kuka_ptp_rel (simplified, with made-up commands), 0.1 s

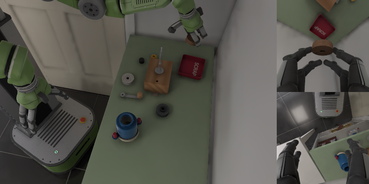R joints -17 -47 90 76 105 164 32, 374 -108 236, 0 0 -100, 0 100 0, 126, tips 18 -74 147, 18 74 147, -18 74 147, -18 -74 147. L joints 21 24 33 53 132 107 86, 639 478 222, 25 36 -90, -81 59 1, 50, tips 18 32 147, 18 -34 147, -18 -9 141, -18 10 141. Torso joints 752. Base. Camera 824 -255 918, -29 45 -84, 85 53 0

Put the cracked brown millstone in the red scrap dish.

R: PTP_REL {A1 0.00, A2 -0.07, A3 0.01, A4 0.07, A5 0.00, A6 0.00, A7 0.00}
L: PTP_REL {A1 1.02, A2 2.33, A3 -1.93, A4 -2.07, A5 2.64, A6 -2.29, A7 -1.68}
L: GRIP(34.7)
